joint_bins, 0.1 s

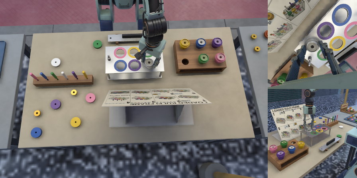R joints -15 31 -1 111 1 38 45, 472 114 134, -1 0 -100, -52 -86 0, 50. Torso joints 405. Base. Camera 907 18 1022, -32 2 -95, 4 100 1

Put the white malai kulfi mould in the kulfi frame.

128 130 128 128 128 126 128 78 128 128 128 128
